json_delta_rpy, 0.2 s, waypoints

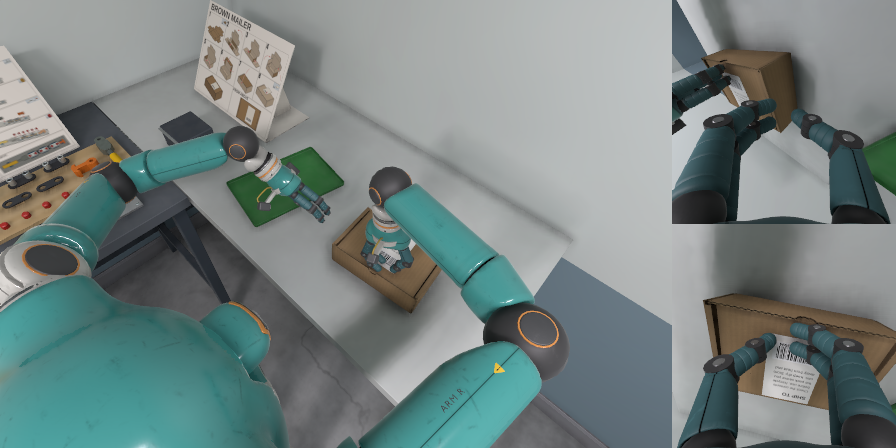R 478 -100 85, 1 -11 -99, -17 98 -11, 14, tips 0 -17 146, 12 15 146, -12 13 145. L 493 98 106, 24 -66 -71, 26 75 -61, 16, tips 0 17 146, 12 -16 147, -12 -16 147. Base. Camera 80 -233 759, 50 34 -80, 58 -81 2

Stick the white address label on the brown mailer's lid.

{"right": {"position": {"x": 0.6, "y": -2.2, "z": -4.0}, "rotation": {"roll": -0.4, "pitch": 0.4, "yaw": -0.2}, "grip": 0.14, "thumb": {"thumb_x": 0.0, "thumb_y": -0.3, "thumb_z": -0.5}, "index": {"index_x": 0.0, "index_y": 1.8, "index_z": 0.4}, "middle": {"middle_x": 0.0, "middle_y": 5.0, "middle_z": 3.0}}, "left": {"position": {"x": 0.8, "y": -0.3, "z": 0.4}, "thumb": {"thumb_x": 0.0, "thumb_y": -0.1, "thumb_z": 0.0}, "index": {"index_x": 0.0, "index_y": 0.4, "index_z": -0.1}, "middle": {"middle_x": 0.0, "middle_y": -0.4, "middle_z": -0.1}}, "base": {"forward": 0.1, "left": 0.0, "turn_left": 0.0}}
